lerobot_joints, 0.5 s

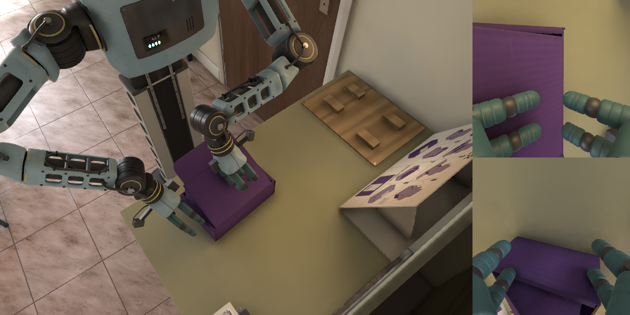R joints 75 68 -115 123 50 -38 -119, 392 -193 54, 29 31 -91, -94 -10 -34, 88, tips 19 -52 131, 19 52 131, -19 51 131, -19 -52 131. L joints 56 8 -83 96 35 -99 -94, 429 -29 106, 36 12 -93, 93 4 36, 20, tips 19 18 109, 19 -18 109, -19 -18 109, -19 18 109. Torso joints 772. Base. Camera 819 -288 938, -47 30 -83, 59 80 -5
{"right_j1.pos": 74.5, "right_j2.pos": 68.5, "right_j3.pos": -114.5, "right_j4.pos": 122.7, "right_j5.pos": 50.5, "right_j6.pos": -38.0, "right_j7.pos": -118.8, "right_grip.pos": 78, "right_thumb_x.pos": 18.6, "right_thumb_y.pos": -51.8, "right_thumb_z.pos": 130.9, "right_index_x.pos": 18.6, "right_index_y.pos": 52.0, "right_index_z.pos": 131.1, "right_middle_x.pos": -18.6, "right_middle_y.pos": 51.4, "right_middle_z.pos": 131.2, "right_ring_x.pos": -18.6, "right_ring_y.pos": -51.5, "right_ring_z.pos": 131.0, "left_j1.pos": 55.9, "left_j2.pos": 8.1, "left_j3.pos": -83.4, "left_j4.pos": 96.2, "left_j5.pos": 34.8, "left_j6.pos": -98.9, "left_j7.pos": -94.3, "left_grip.pos": 18, "left_thumb_x.pos": 18.6, "left_thumb_y.pos": 17.7, "left_thumb_z.pos": 108.7, "left_index_x.pos": 18.6, "left_index_y.pos": -18.1, "left_index_z.pos": 109.3, "left_middle_x.pos": -18.6, "left_middle_y.pos": -17.7, "left_middle_z.pos": 109.0, "left_ring_x.pos": -18.6, "left_ring_y.pos": 17.9, "left_ring_z.pos": 109.1, "t1.pos": 771.6, "forward.pos": 0.0, "left.pos": 0.0, "turn_left.pos": 0.0}

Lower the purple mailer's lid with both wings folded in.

{"right_j1.pos": 74.5, "right_j2.pos": 66.5, "right_j3.pos": -114.7, "right_j4.pos": 120.8, "right_j5.pos": 52.9, "right_j6.pos": -39.4, "right_j7.pos": -118.8, "right_grip.pos": 78, "right_thumb_x.pos": 18.6, "right_thumb_y.pos": -51.7, "right_thumb_z.pos": 131.1, "right_index_x.pos": 18.6, "right_index_y.pos": 52.0, "right_index_z.pos": 131.2, "right_middle_x.pos": -18.6, "right_middle_y.pos": 45.4, "right_middle_z.pos": 132.3, "right_ring_x.pos": -18.6, "right_ring_y.pos": -30.7, "right_ring_z.pos": 132.3, "left_j1.pos": 55.5, "left_j2.pos": 6.4, "left_j3.pos": -82.6, "left_j4.pos": 94.5, "left_j5.pos": 35.7, "left_j6.pos": -98.0, "left_j7.pos": -94.2, "left_grip.pos": 18, "left_thumb_x.pos": 18.6, "left_thumb_y.pos": 17.9, "left_thumb_z.pos": 108.8, "left_index_x.pos": 18.6, "left_index_y.pos": -18.1, "left_index_z.pos": 109.4, "left_middle_x.pos": -18.6, "left_middle_y.pos": -19.0, "left_middle_z.pos": 109.6, "left_ring_x.pos": -18.6, "left_ring_y.pos": 17.8, "left_ring_z.pos": 108.6, "t1.pos": 770.9, "forward.pos": 0.0, "left.pos": -0.1, "turn_left.pos": 0.0}
